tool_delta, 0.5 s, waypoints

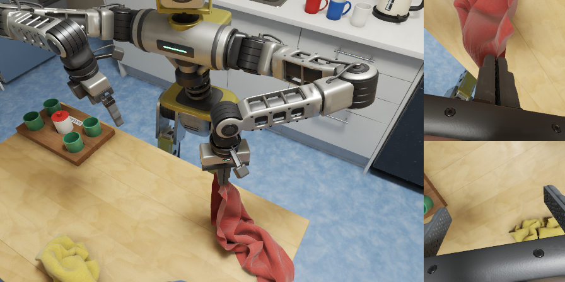R -263 543 624, 14 99 8, 69 -3 -73, 110. L 34 668 501, 0 100 0, -99 0 -16, 2. Base. Camera 1691, 1 72 69, 100 -1 0

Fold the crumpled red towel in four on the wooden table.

R492478510496508535500 L504499451500500479498 B500500500
